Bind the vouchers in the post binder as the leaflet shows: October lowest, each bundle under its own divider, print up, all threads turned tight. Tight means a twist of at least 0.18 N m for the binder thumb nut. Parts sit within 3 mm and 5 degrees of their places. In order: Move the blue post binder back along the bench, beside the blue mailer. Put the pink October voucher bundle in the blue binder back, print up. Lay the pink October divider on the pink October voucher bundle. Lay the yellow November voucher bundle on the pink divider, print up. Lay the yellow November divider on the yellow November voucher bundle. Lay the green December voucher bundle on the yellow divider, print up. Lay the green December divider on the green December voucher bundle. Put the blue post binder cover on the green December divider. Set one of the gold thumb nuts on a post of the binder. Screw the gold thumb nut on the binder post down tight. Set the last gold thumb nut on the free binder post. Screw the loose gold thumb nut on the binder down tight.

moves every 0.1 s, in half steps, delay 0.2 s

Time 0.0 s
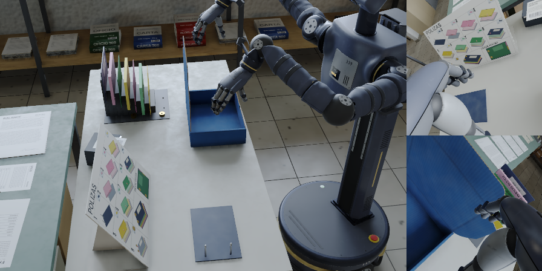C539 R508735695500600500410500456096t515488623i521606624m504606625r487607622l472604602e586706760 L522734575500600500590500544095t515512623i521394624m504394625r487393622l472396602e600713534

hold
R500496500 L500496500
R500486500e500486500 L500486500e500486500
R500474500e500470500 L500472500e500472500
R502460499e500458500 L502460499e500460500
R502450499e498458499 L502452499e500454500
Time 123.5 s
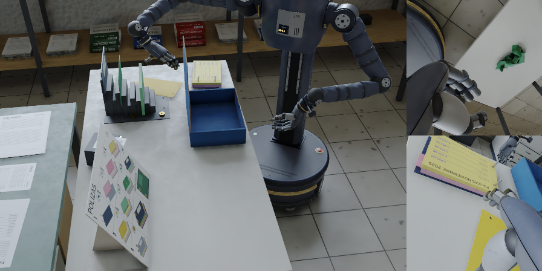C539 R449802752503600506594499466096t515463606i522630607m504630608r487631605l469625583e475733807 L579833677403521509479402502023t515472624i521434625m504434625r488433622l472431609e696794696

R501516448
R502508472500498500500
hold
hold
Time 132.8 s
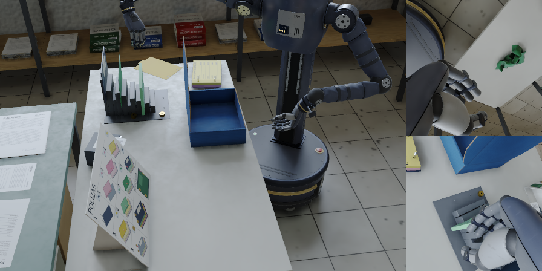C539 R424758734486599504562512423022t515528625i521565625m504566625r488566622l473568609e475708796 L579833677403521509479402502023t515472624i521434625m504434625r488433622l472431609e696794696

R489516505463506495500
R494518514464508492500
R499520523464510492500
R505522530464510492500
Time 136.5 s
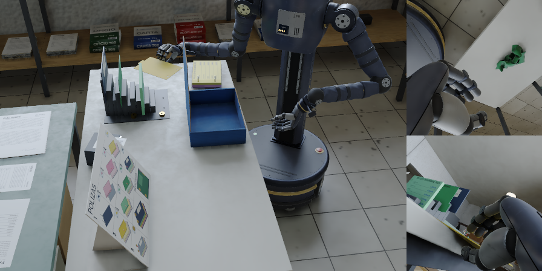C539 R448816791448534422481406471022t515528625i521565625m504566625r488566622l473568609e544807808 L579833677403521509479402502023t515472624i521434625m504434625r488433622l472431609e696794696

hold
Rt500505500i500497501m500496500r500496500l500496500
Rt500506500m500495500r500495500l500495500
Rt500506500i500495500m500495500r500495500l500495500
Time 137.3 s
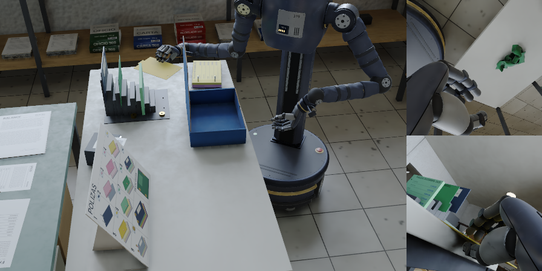C539 R447816790448534422481406471008t515536625i521558626m504559626r488560622l473561609e544808807 L579833677403521509479402502023t515472624i521434625m504434625r488433622l472431609e696794696

Rt499504500m500495500r500495500l500495500
Rt500508497i499495498m500498499r500493500l500493500
Rt502520492i499490495m500496497
Rt504531486i498485493m500494496r500496498
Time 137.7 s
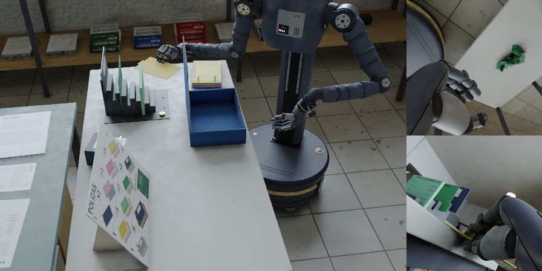C539 R447816790448534422481406471001t515538626i522554626m504554626r488553622l472554610e544808807 L579833677403521509479402502023t515472624i521434625m504434625r488433622l472431609e696794696

Rt504533483i498483492m500493496r501494497
R500500500t504532484
Ri500482492m501492496
hold
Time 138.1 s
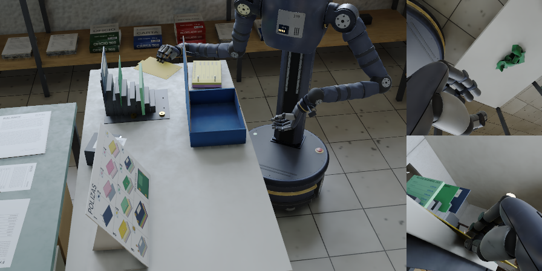C539 R447816790448534422481406471000t514542624i518554625m503554625r487552622l473550609e544808807 L579833677403521509479402502023t515472624i521434625m504434625r488433622l472431609e696794696

hold
hold
R500486500e507496510
R500472500
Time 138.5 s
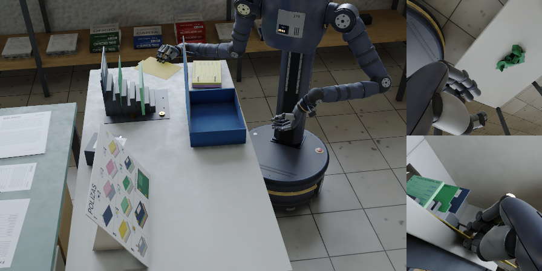C539 R447816790448534422482406472000t516541625i524553626m504554625r487552622l473550609e543808807 L579833677403521509479402502023t515472624i521434625m504434625r488433622l472431609e696794696

R500466500
R502462499m500494497
R500454500
R500448500
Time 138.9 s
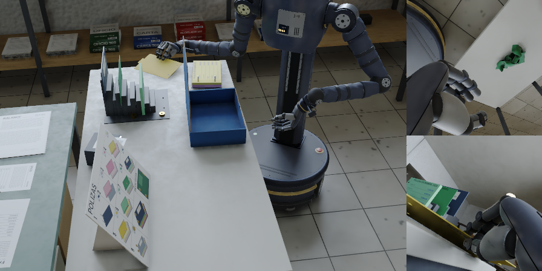C539 R447810790448534422481406471000t516541625i524552625m504553625r487551622l473550609e545807809 L579833677403521509479402502023t515472624i521434625m504434625r488433622l472431609e696794696

R500444500
R500444500r501494497l501499499
R500450500
R500460500t502530485i495482491
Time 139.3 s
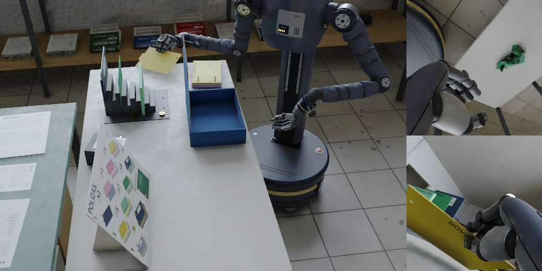C539 R447799790448535422481406471000t517542624i525553626m504553624r487551622l473550609e547807810 L579833677403521509479402502023t515472624i521434625m504434625r488433622l472431609e696794696

R500476500
hold
Ri500479490r501497498l499500500
hold
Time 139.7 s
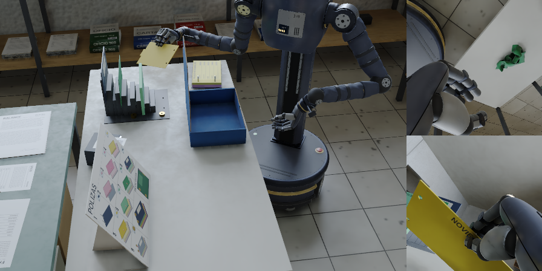C539 R447792790448535422481406471000t516544624i519556626m504552624r488549621l473549609e547806812 L579833677403521509479402502023t515472624i521434625m504434625r488433622l472431609e696794696

R498496499
R485482484501492496500t502527486i501477490r500499500
R471464467505484490500e460480533
R458452452508476485500e438468544
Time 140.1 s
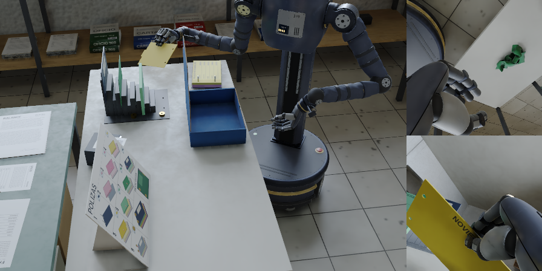C539 R446791790449535421481406471000t516544624i518556626m504552624r488548620l473549609e547806812 L579833677403521509479402502023t515472624i521434625m504434625r488433622l472431609e696794696

R453446443509472481500e421460543
R452446439508472479500t501527486r500496498e413454537
R455450441509472476500
R459454441509474476500
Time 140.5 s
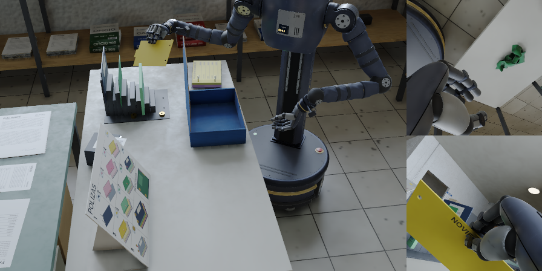C539 R438781778469544416476411462000t516544624i521555626m504553625r488550621l473550609e534800820 L579833677403521509479402502023t515472624i521434625m504434625r488433622l472431609e696794696

R463460442509474476500
R466466444509476474500
R468468445511476474500
R473472446511476474500
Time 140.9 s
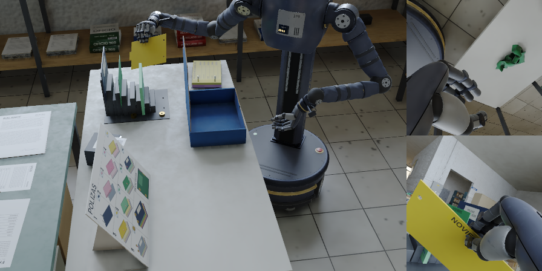C539 R431773766495554416470419450000t516544624i521555626m504553625r487549621l473550609e515788824 L579833677403521509479402502023t515472624i521434625m504434625r488433622l472431609e696794696

R475476447510478472500e429436488
R480482448512480471500
R482484447515480473500
R487486450515480473500
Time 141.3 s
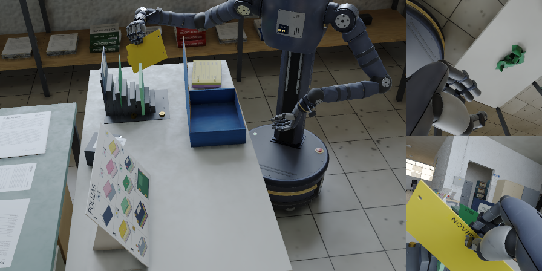C539 R426767753525559423463433436000t516544624i521555626m504553625r487549621l473550609e495772821 L579833677403521509479402502023t515472624i521434625m504434625r488433622l472431609e696794696

R489488451517480474500t500526487i498477489m501495498
R492492454520482475500
R496494459522484476500
R498496467525486478500
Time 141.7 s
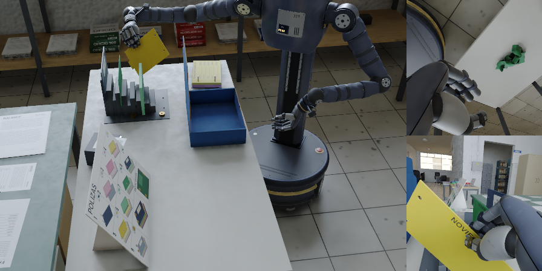C539 R424765744545561435462447424000t516544624i521555626m504553625r487549621l473550609e486762815 L579833677403521509479402502023t515472624i521434625m504434625r488433622l472431609e696794696

R500496473528488481500
R503500476530492482500e475460466
R506502479533494484500
R508502485533496486500
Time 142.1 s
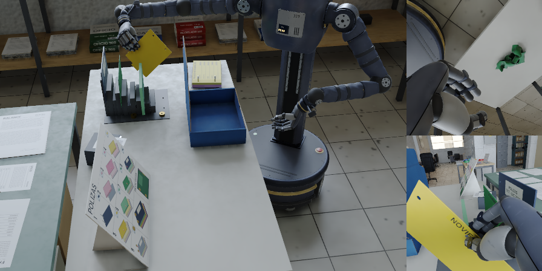C539 R425764737561564452464469412000t516543624i522555626m505553625r487550621l472550609e477749807 L579833677403521509479402502023t515472624i521434625m504434625r488433622l472431609e696794697

R508500491536500487500
R509502495536502487500
R511502496536504487500
R515502500536504487500
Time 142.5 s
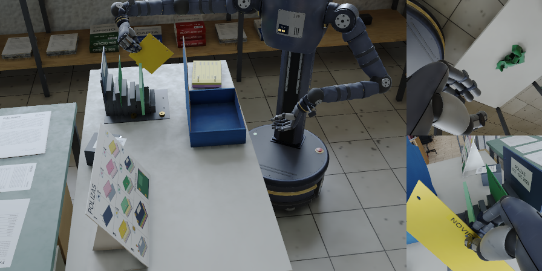C539 R427765735568567470463496407000t516543624i522555626m505553625r487550621l472550609e474744801 L579833677403521509479402502023t515472624i521434625m504434625r488433622l472431609e696794696

R516502505534506489500
R518502511534508489500
R521504514534510489500
R524504516534512488500
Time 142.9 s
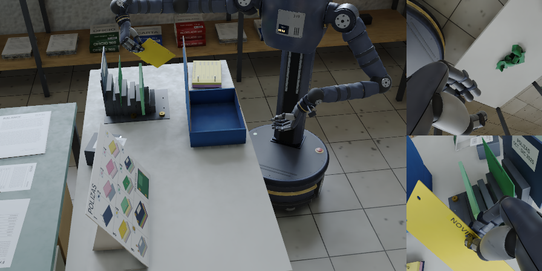C539 R431766737574566487460527412000t516543624i522555626m505553625r487550621l472550609e473741800 L579833677403521509479402502023t515472624i521434625m504434625r488433622l472431609e696794696

R527504519534512488500t499526487i497476488r502495498
R532504522534512488500
R537506526533512486500
R542508529531514484500
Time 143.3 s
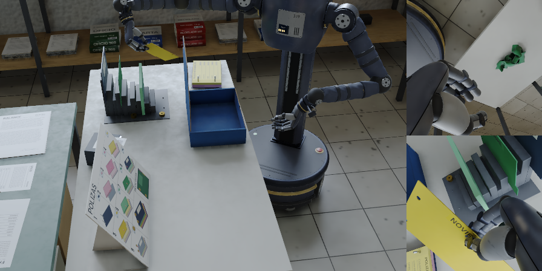C539 R436767741578562495457549424000t516543624i522555626m505553625r488550621l472550609e474738803 L579833677403521509479402502023t515472624i521434625m504434625r488433622l472431609e696794696

R547510532531514484500e516426533
R555512535530514482500e520432530
R561514536530514480500e522434525
R569518540529514479500e524436522
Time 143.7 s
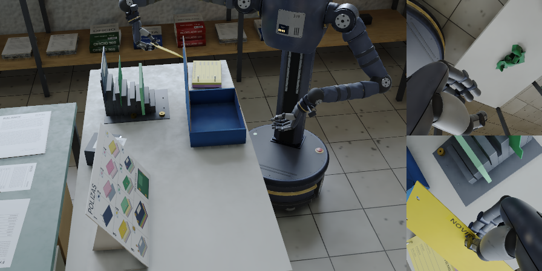C539 R447769748585552501457572445000t516543624i522555626m505553625r488550622l472550609e478721812 L579833677403521509479402502023t515472624i521434625m504434625r488433622l472431609e696794696

R575520540527512479500e525442520
R581522538526512477500
R585526539526512475500
R589530538526512475500
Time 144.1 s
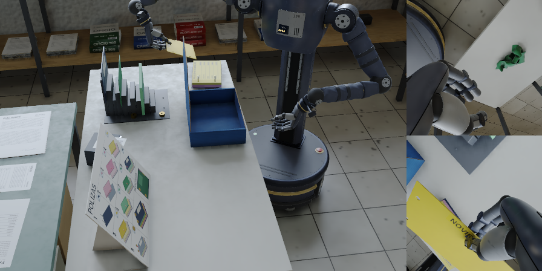C539 R461772756592540502464586464000t516543624i522555626m505553625r488550622l472550609e482711815 L579833677403521509479402502023t515472624i521434625m504434625r488433622l472431609e696794696

R591532537525512473500
R591538531523510474500
R585544524520510477500
R555548510514506485500
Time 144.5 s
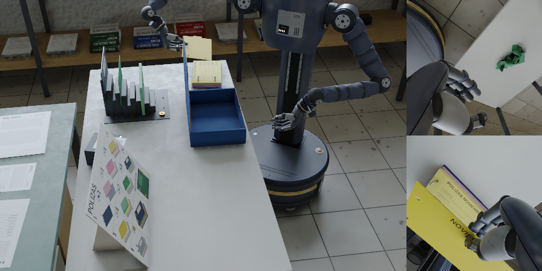C539 R480778764598521499479596484000t516543624i522555626m505553625r488550622l472550609e486703818 L579833677403521509479402502023t515472624i521434625m504434625r488433622l472431609e696794696

R521548494506502494500
R503534489
R500514494
R499502498
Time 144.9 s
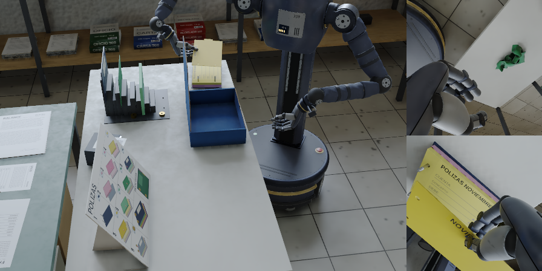C539 R490788765599512497488599494000t516543624i522555626m505553625r488550622l472550609e485704817 L579833677403521509479402502023t515472624i521434625m504434625r488433622l472431609e696794696

hold
hold
R497510484503498497500
R495524464508498493500
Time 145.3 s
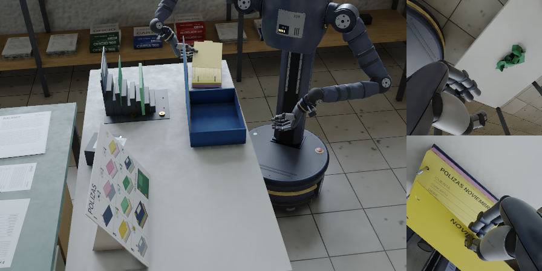C539 R490789765599513497487599493000t516543624i522555626m505553625r488550622l472550609e484706816 L579833677403521509479402502023t515472624i521434625m504434625r488433622l472431609e696794696

R494532460508498491500
R494532468506496494500
R499520482505498496500
R501508491
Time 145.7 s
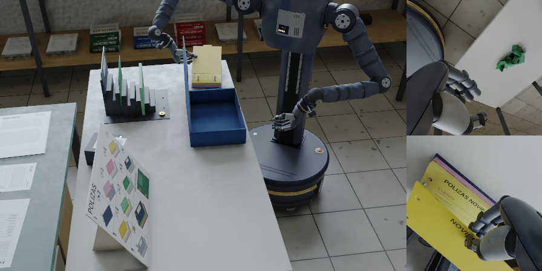C539 R489794758600508499492600498000t516543624i522555626m505553625r488550622l472550609e480714814 L579833677403521509479402502023t515472624i521434625m504434625r488433622l472431609e696794696

hold
hold
R498502501t498526487m500496498
R496504501498498499500
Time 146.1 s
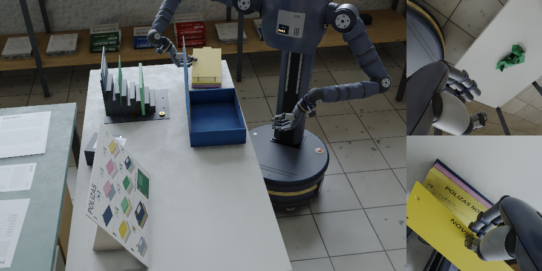C539 R489795757600507500493600500000t516543624i522555626m505553625r488550622l472550609e478720812 L579833677403521509479402502023t515472624i521434625m504434625r488433622l472431609e696794696

R498508501
R498510501500500500500
R501510502
R503508503
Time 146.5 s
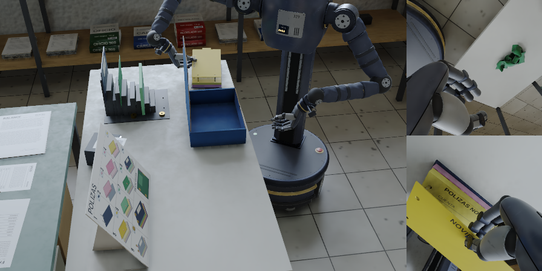C539 R489797757600507500493600499000t516543624i522554626m504553625r488550622l472550609e478721812 L579833677403521509479402502023t515472624i521434625m504434625r488433622l472431609e696794696

R504506501
R501506498
R499506498
R498504501
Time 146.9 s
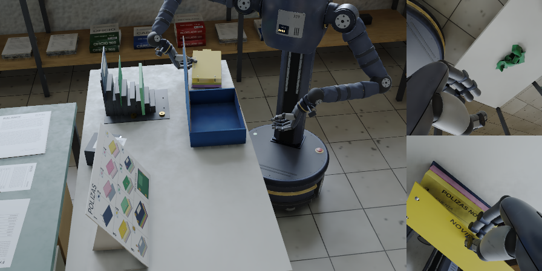C539 R489798757600507500493600499000t516543624i522554626m504553625r488550622l472550609e478722812 L579833677403521509479402502023t515472624i521434625m504434625r488433622l472431609e696794696

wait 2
R500500500
hold
R500500500501500502500t498524489i497479490m500497498r500495497
R500502500500500513500t498521491i498481491m500498499
